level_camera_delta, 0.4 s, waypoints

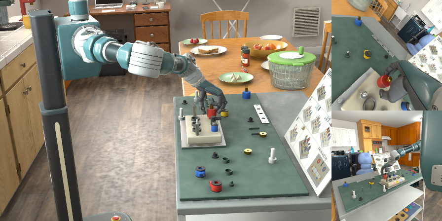R 142 660 1670, -1 100 0, 98 1 20, 43, tips 15 18 124, 24 75 125, 7 75 125, -10 40 65, -21 39 59. Base. Camera 1548, -2 36 93, 100 5 0

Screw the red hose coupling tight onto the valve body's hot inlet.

R501500500501433499499t500500500i500500500m500500500r500500500l500500500 B500500500
